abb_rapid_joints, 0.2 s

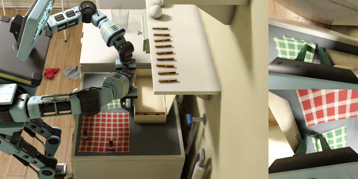R joints 118 1 -113 66 -76 70 -29, 553 16 16, 0 0 -100, -100 -2 0, 39. L joints 120 38 -114 89 -85 70 -40, 549 234 15, 0 0 -100, 100 2 0, 40. Torso joints 427. Base. Camera 539 -1135 1359, 3 68 -73, 100 -3 2
T_ROB_R: MoveAbsJ [118.2,0.6,-113.3,65.7,-76.4,70.5,-29.0], vmax, fine, tool0;
T_ROB_R: g_MoveTo 39.2;
T_ROB_L: MoveAbsJ [120.3,37.7,-114.0,88.7,-84.6,69.7,-40.1], vmax, fine, tool0;
T_ROB_L: g_MoveTo 39.6;
Set_torso [426.6];
Set_base [0.0,0.0,0.0];

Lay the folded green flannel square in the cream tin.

T_ROB_R: MoveAbsJ [117.7,-0.2,-113.4,63.5,-76.5,70.9,-30.1], vmax, fine, tool0;
T_ROB_R: g_MoveTo 31.2;
T_ROB_L: MoveAbsJ [119.9,37.0,-113.8,87.2,-84.4,69.6,-40.9], vmax, fine, tool0;
T_ROB_L: g_MoveTo 31.3;
